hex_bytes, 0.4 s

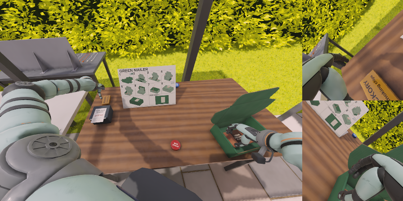R 339 437 184, 0 100 5, -8 -5 100, 39, tips 13 14 104, 18 65 106, 4 65 105. L -405 527 601, -1 100 5, 17 5 -98, 81, tips 12 23 95, 18 -102 96, 4 -103 97. Base. Head 26 42. Camera 619, -2 72 69, 100 3 0

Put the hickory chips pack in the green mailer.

800800800800800800839800800800800800800800800800814856B0681480581D000800800800800800800800800800800800800800800
